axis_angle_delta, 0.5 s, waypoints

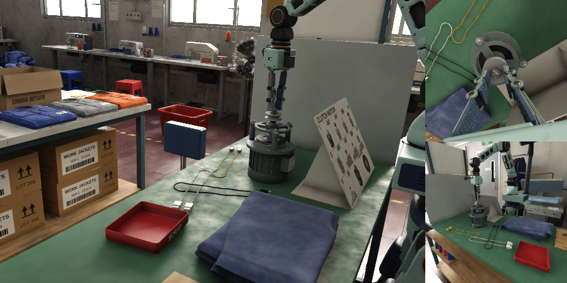R 508 -110 264, 0 0 -100, -32 -95 0, 28. Base. Camera 64 1067 520, 48 -82 -31, -86 -51 5

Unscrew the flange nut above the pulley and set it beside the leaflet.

position: 0.0 0.0 0.0; rotation: 0.00 0.00 -1.00 63.3
base: 0.0 0.0 0.0
